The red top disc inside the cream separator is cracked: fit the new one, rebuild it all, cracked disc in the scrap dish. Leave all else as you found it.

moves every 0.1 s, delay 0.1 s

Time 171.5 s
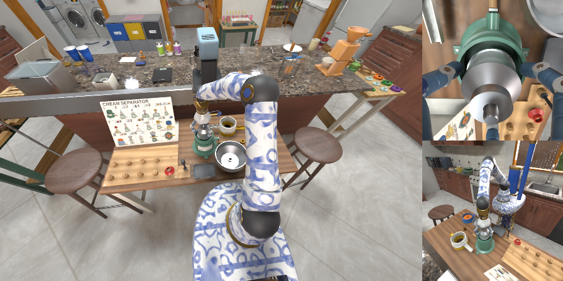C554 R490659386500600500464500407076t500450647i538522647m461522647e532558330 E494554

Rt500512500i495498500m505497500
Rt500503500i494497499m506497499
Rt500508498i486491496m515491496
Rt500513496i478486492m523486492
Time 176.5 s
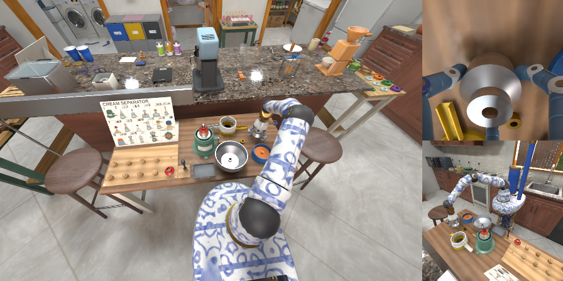C554 R582693405500600500450500414067t500456646i534520646m465520646e574587337 E494554

Rt500511498i484492495m517491495
R500499500t500504500i494497499m506497499
R500498500t500499500i501500500m499500500
R500497500t500499500i501501500m499501500
R500490499t500498500i501501500m499501500
R500482500t500498500i502501500m499501500
R500471500t500495500i506503500m494503500
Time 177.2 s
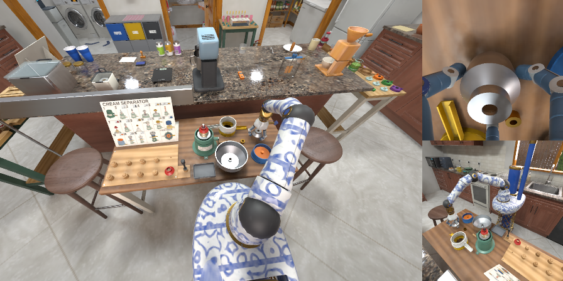C554 R582690405500600500450501414072t500453646i536521646m463521647e574584336 E494554

R499463500t500492500i510506500m490506500
R494461499t500494500m491505500
R486464497t500498500m495503500
R475465495
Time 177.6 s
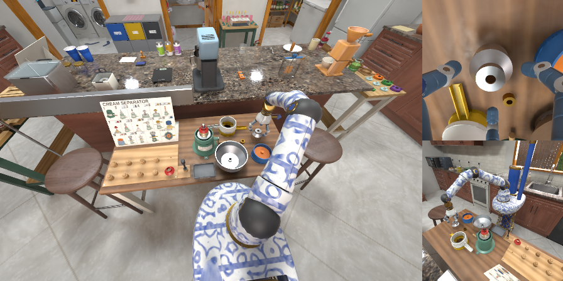C554 R580675405500600501450501414090t500446646i545526647m454526647e572574332 E494554

R464466493
R458468492
R456470492
R454473491
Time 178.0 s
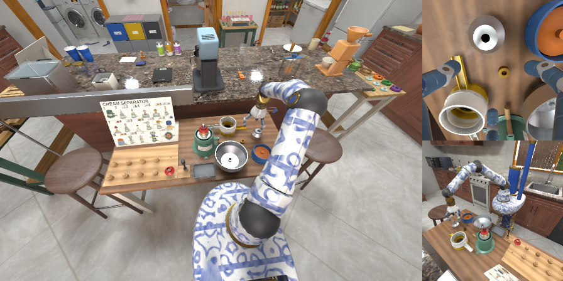C554 R564661402501600501450501414091t500446646i546527646m454527647e564562328 E494554

R452475491
R452477491
R453478491
R452479490
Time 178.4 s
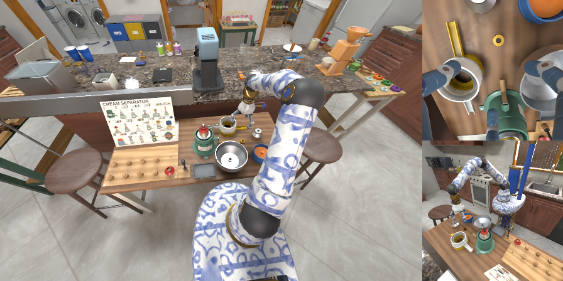C554 R544651398501600501450501414091t500446646i546527646m454527647e555554324 E494554

R450480490
R450482490
R450484490
R450486490
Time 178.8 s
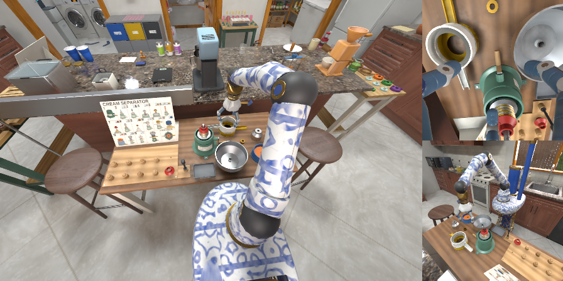C554 R522642393500600501450501414091t500446646i546527646m454527647e545550321 E494554

R449487490499500500500
R449491490
R451496491
R460505492
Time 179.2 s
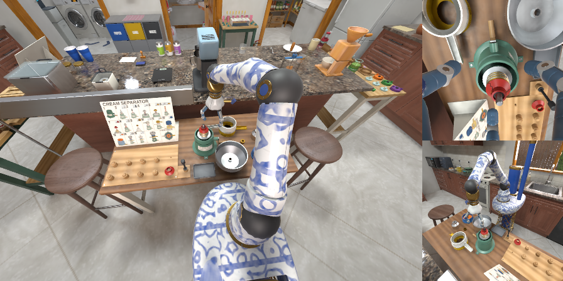C554 R501638389501600500450500414091t500446646i546527646m454527647e536550322 E494554

R471512494
R484517497
R495518499
R500512499
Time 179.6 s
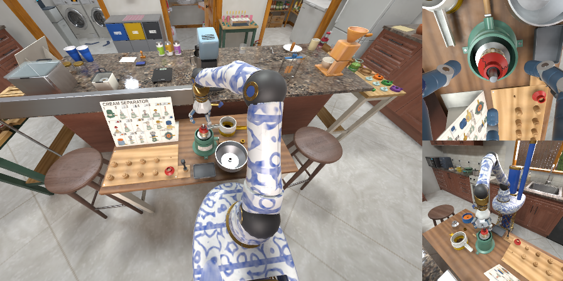C554 R490643387501600500450500414091t500446646i546527646m454527647e532552325 E494554

hold
hold
hold
R501509501t500503500i497498500m502499500
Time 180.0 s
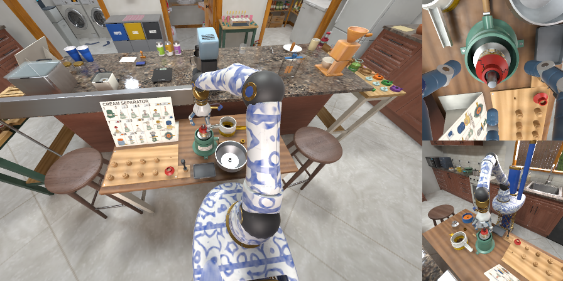C554 R490645387500600500450500414091t500446646i546527646m454527647e532552325 E494554

R501517500t500509500i493495500m507496500
R501516500t500512500i490494500m510494500
R500511499t500512500i490494500m510494500
R500505499t500512500i490494500m510494500
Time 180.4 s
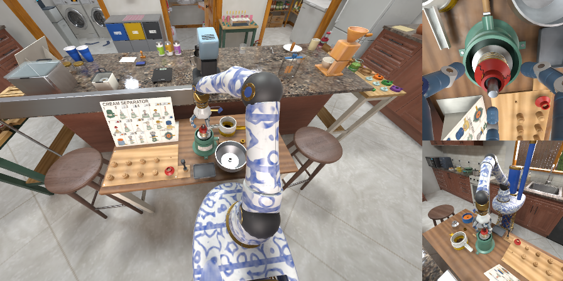C554 R490651387500600500450500414073t500456646i539522646m461523647e532554327 E494554

Rt500512500i490494500m511494500
Rt500512500i490494500m511494500
Rt500512500i490494500m511494500
Rt500512500i490494500m511494500
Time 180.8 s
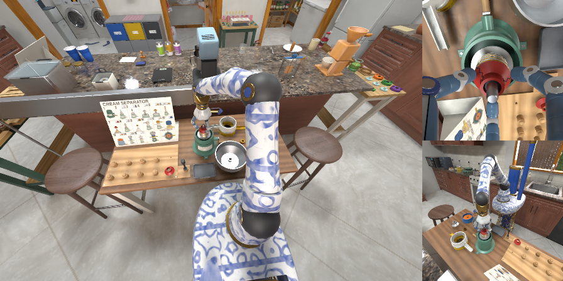C554 R490652387500600500450500414046t500471646i528516647m473516647e532554327 E494554

Rt500511500i490494500m511494500
Rt500505500i491495500m505497500
Rt500499500i495498500m501499499
Rt500505498i494497497m508495496
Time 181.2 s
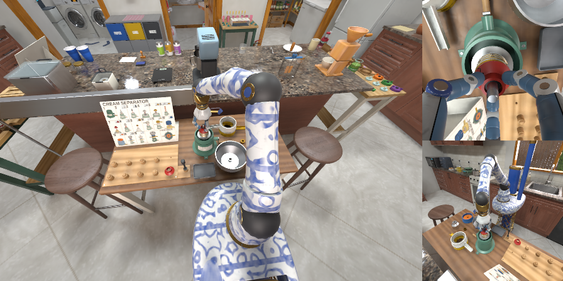C554 R490652387500600500450500414028t500479647i519511648m480512648e532554327 E494554

Rt500510495i490495494m513492493
Rt500512495i489494493m514492493
hold
Rt500510496i489494495m513492494
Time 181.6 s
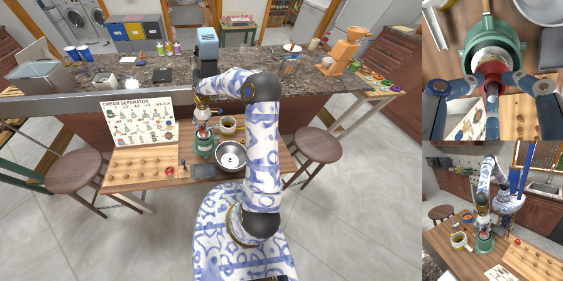C554 R490652387500600500450500414026t500480646i519510646m481511647e532554327 E494554

hold
hold
R500495500
R500490500
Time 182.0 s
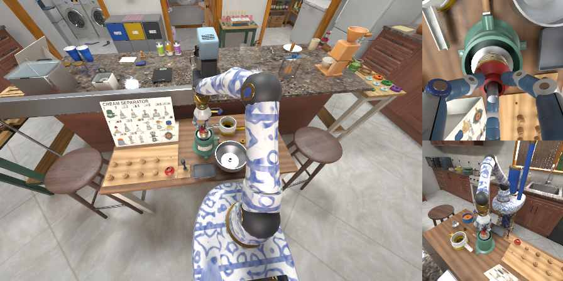C554 R490652387500600500450500414026t500480646i519510646m481511647e532554327 E494554

R500485500
R500480500
R500472500
R501465499
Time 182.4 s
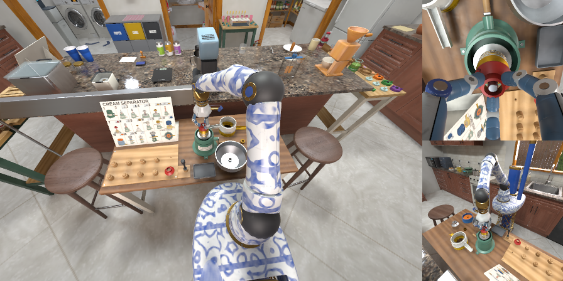C554 R490644387500600500450500414026t500480646i519510646m481511647e532551324 E494554

R501466495
R500472490500499500500t500511495i487493494m514490493
R501486482500498500500t500512495i486492493m515489492
R502500474499498500500t500510496i489494495m512491494
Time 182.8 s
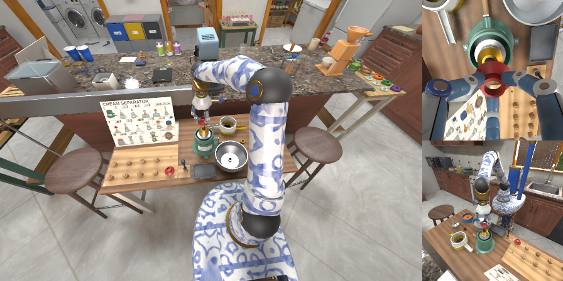C554 R490631384500600501450501413026t500480646i519510646m481511647e533546317 E494554

R501515468499497500500
R501525465500497500500t500511495i488493494m513491493
R501532464500497500500t500512494i486492493m515490492
R502536464t500514494i484491492m517489491
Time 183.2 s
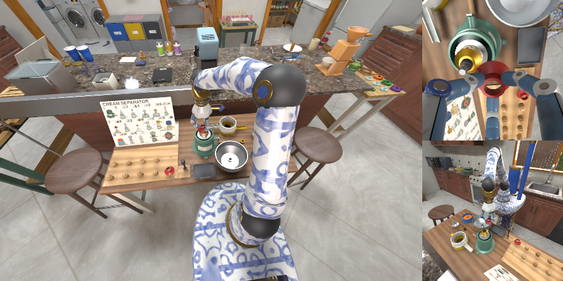C554 R491637372500600501454501411026t500480646i519510646m481511647e534542312 E494554

R502538466499498500500
R502539468499498500500t500513494
R501540469500498500500
R501541470500498500500
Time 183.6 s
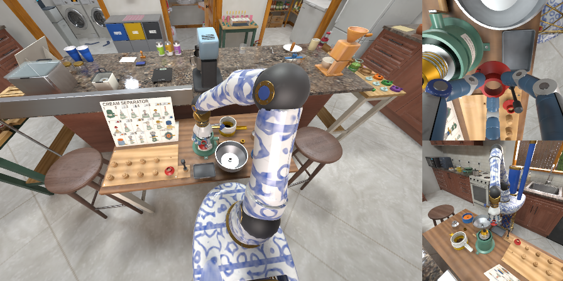C554 R492656356500600500456500410025t500481646i519510646m481511646e532542310 E494554

R501542471500498500500
R501543473500498501500
R501540476500498500500
R501536481500498500500
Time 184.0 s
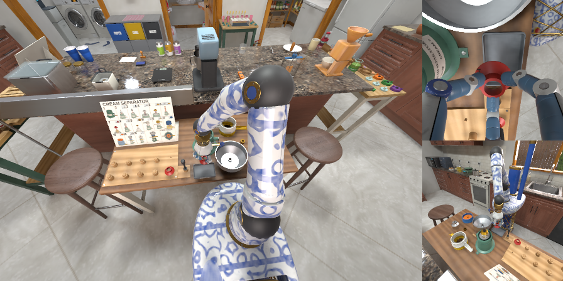C554 R492675344500600500459500409025t500481646i519510646m481511646e527546317 E494554

R501529488
R501520493500499500500m516488492
R500510497
R500503499t500511495i487493494m513489493
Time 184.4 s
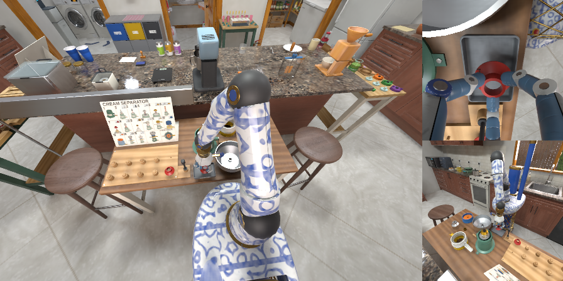C554 R492686339500600500461500408025t500481646i519510646m481511647e521550321 E494554

Rt500509496i489494495m511491494
hold
R500500500t500510496
R498504502
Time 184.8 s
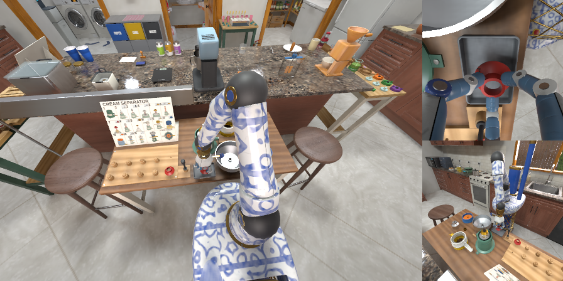C554 R492686339500600500461500408026t500480646i519510646m481511647e521550321 E494554

R496508505
R497510505
R499511502
R500510500
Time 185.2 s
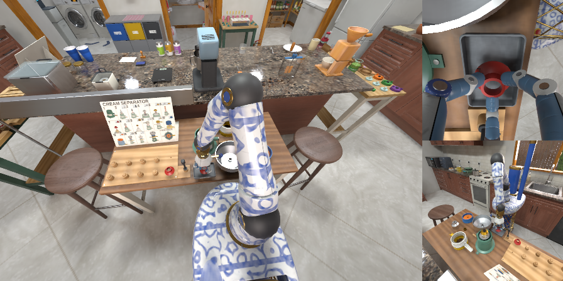C554 R491690341500600500461500408026t500480646i519510646m481511647e518554324 E494554

R500509499
R500507500
R500505500
hold
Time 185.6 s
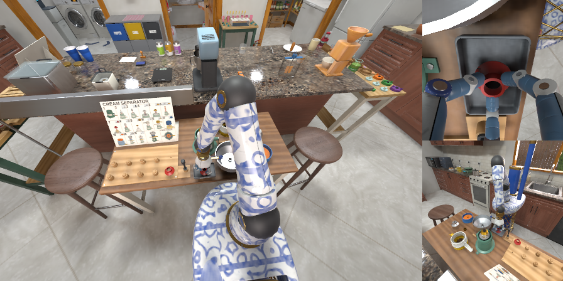C554 R491694341500600500461500408026t500480646i519510646m481511647e516556325 E494554

hold
R500500500
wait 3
R500499500t500505498i495497498m506496498
R500498500t500499500i499500500m501500500
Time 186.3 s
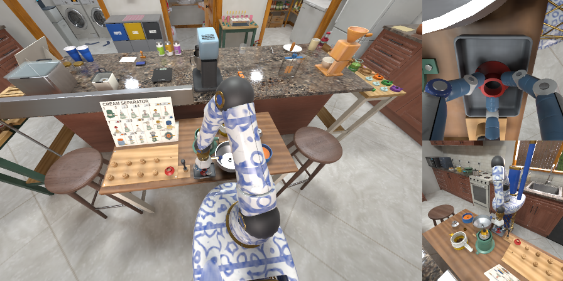C554 R491694341500600500461500408026t500480646i519510646m481511647e515556325 E494554

R500498500i501501500m499500500
R500497500t500499500i501501500m499501500
R500490500t500498500i502501500m498501500
R500481500t500497500i502501500
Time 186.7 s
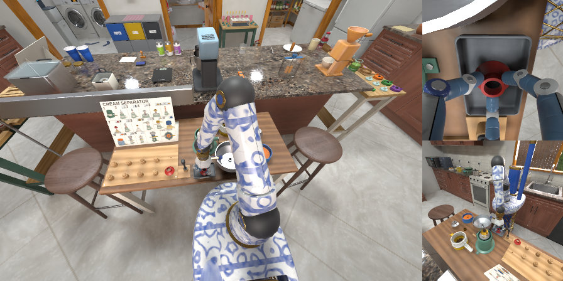C554 R491693341500600500461500408030t500478647i520511646m479512647e517555324 E494554

R499469500500502500500t500491500i507504500m493504499
R496460500500504500500t500487500i512507500m489506499
R491453500500506500500t500488500m490506499
R485450499499507500500
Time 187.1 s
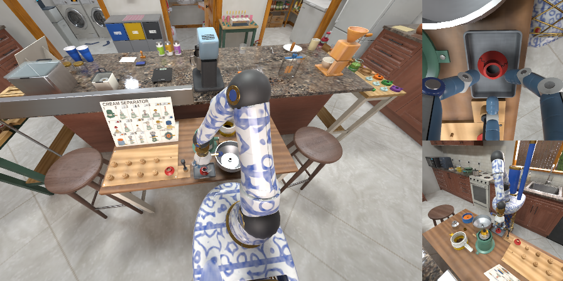C554 R490679341500600501458501409049t500467647i528516647m472516647e525545315 E494554

R476452498499510500500m497502500
R468458498499512500500
R460466497499514500500
R454474497499516500500
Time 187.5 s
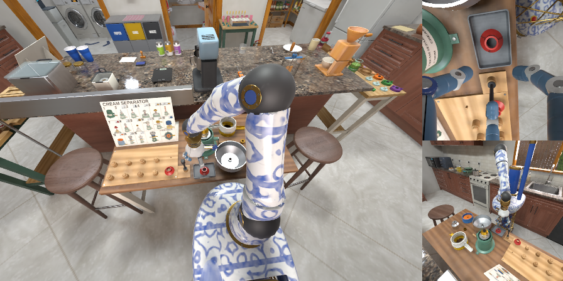C554 R479659340500600501444501417059t500463647i533519647m468519646e524539305 E494554

R449484497500517500500
R447495496500518500500
R448508495500518500500
R451519496500518500500
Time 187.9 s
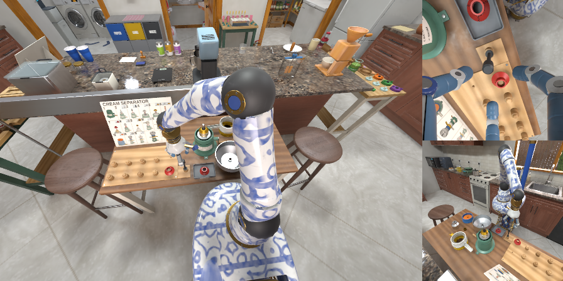C554 R457654338501600500425500434059t500463647i533519647m467519646e512544309 E494554

R460530497500516501500
R471540497501513501500
R484545498501509501500
R494545499
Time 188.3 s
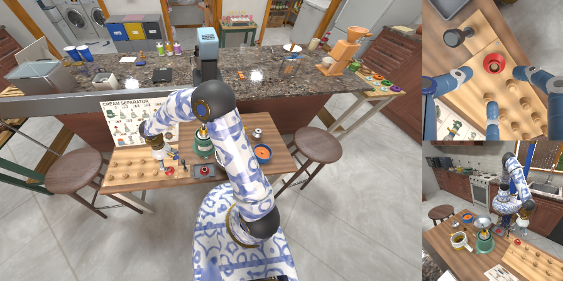C554 R443665337501600500413501451059t500463647i533519647m467519647e501552313 E494554

R500537500
R501526500
R501513500
R501504500
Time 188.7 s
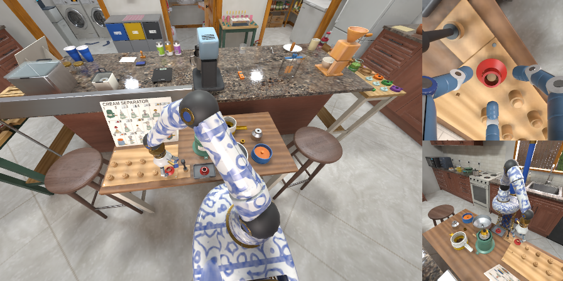C554 R441682337500600500411500454059t500463647i533519647m467519647e493561318 E494554

hold
R500500500500501500500
hold
R500499500500500500500
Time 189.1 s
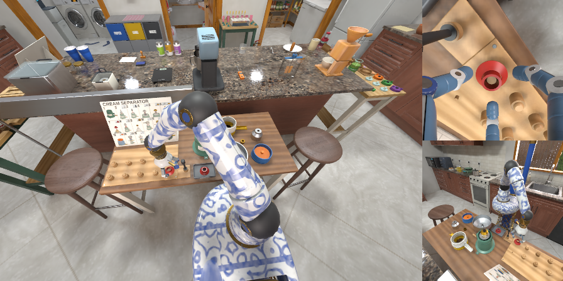C554 R441682337500600500411500455059t500463647i533519647m467519647e493561318 E494554

R500499500
R497500503
R493500506
R494500505
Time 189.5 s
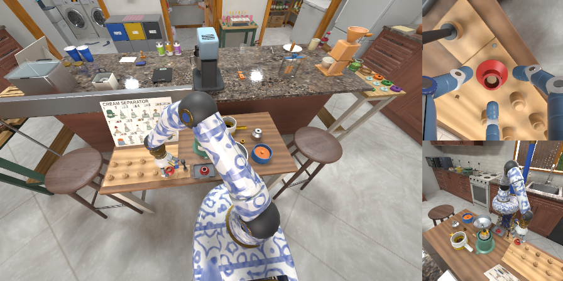C554 R440682338500600500411500454059t500463647i533519647m467519647e492562318 E494554

hold
hold
hold
R500509500t500506500i495498500m505497500
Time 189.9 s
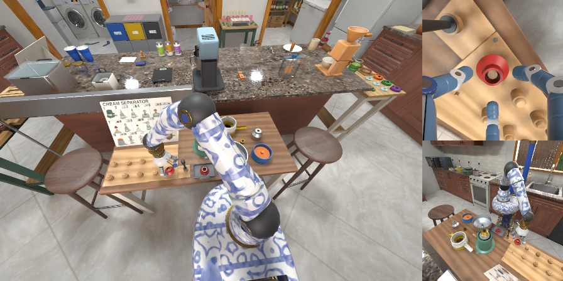C554 R439682338500600500411500454059t500463647i533519647m467519647e492562319 E494554

R500517500t500512500i490495500m510495500
R500516499t500513500i490494500m510494500
R500511499t500513500i490494500m510494500
R501505500t500511500i489494500m510494500
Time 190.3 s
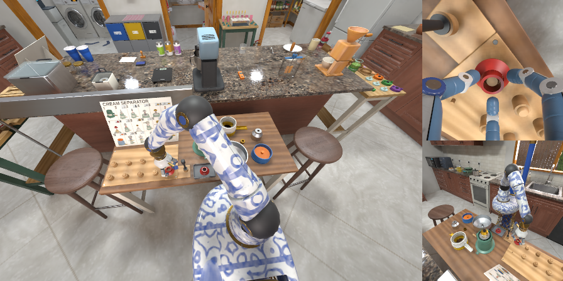C554 R439689338500600500411500454035t500476647i523513647m477513647e490566320 E494554

Rt500506500i491495500m509495500
Rt500500499i495497500m501500500
Rt500506497i494496496m506496496
R500501500t500512495i488493493m512492493
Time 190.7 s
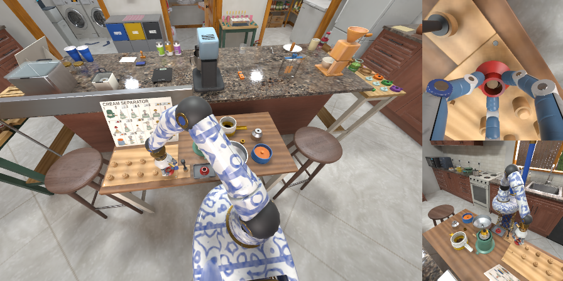C554 R439689338500600500411500454028t500479647i519511648m480512648e490566320 E494554

Rt500516493i484491490m518490490
Rm517490491
hold
R500499500
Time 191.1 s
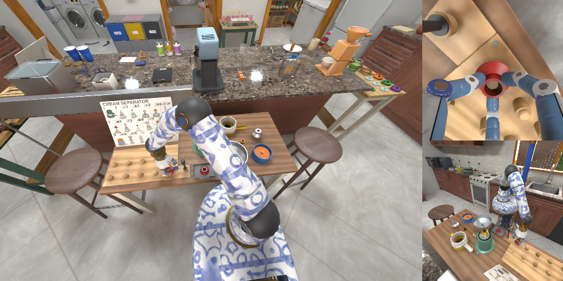C554 R439689338500600500411500454025t500481646i518511646m481511646e490566320 E494554

R500495500
R500490500
R500483500
R500477501
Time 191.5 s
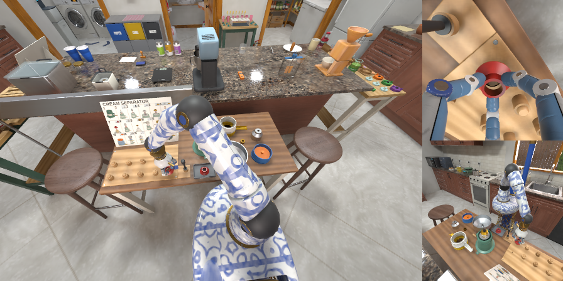C554 R439685338500600500411500454025t500481646i518511646m481511646e491564319 E494554

R502467502500498500500
R505459505500496500500
R511454511499495500500
R517454516499493500500
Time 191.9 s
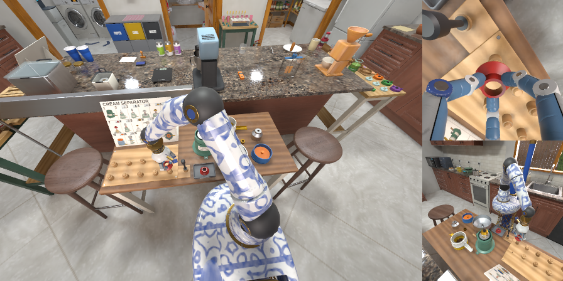C554 R441669341500600500413500450025t500481646i518511646m481511646e499555316 E494554

R523457522500492500500
R527461525500492500500
R529465528499492499500
R532469531499491499500
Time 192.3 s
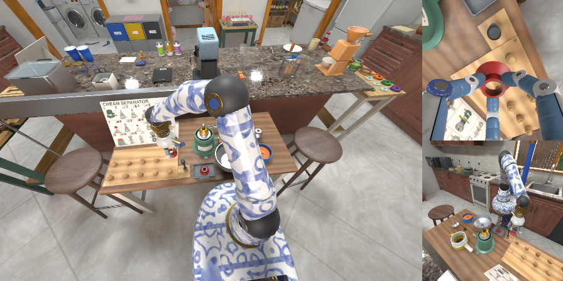C554 R452651351500600500420500440025t500481646i518511646m481511646e512548314 E494554

R533473533500491500500
R535476533500491500500
R536479534500491500500
R537481535500490499500t500513494m516488491
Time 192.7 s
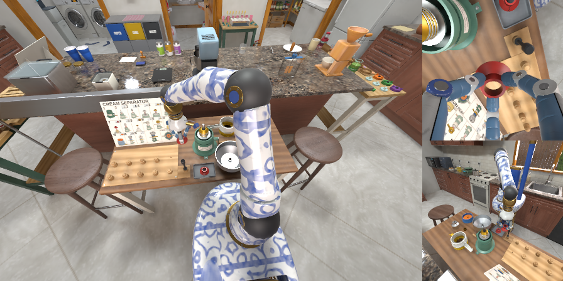C554 R467641365499600500429499430025t500481646i518511646m481511646e522546315 E494554

R537484536500490499500
R537488536500490500500
R536493534500490500500
R533497530500490500500
